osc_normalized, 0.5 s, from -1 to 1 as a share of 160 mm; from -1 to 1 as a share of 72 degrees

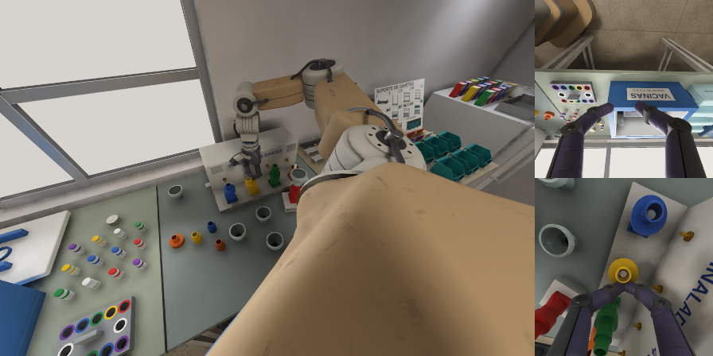R 347 -482 108, 1 0 -100, 95 -31 1, 0, tips 0 -5 144, 0 4 145. L 411 379 223, 36 -22 -91, 52 85 0, 30, tips 0 24 146, 0 -23 146. Base. Head -61 45. Camera 56 -71 611, 34 -61 -71, -88 -48 0

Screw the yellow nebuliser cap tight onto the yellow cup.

[0.000, -0.001, 0.003, 0.000, 0.000, 0.000, 0.36, 0.000, -0.294, 0.114, 0.000, 0.386, 0.208, 0.000, -0.002, 0.001, 0.000, 0.000, 0.000, 0.52, 0.000, 0.000, 0.000, 0.000, 0.000, 0.000, 0.000, 0.000, 0.000, 0.000, 0.000]
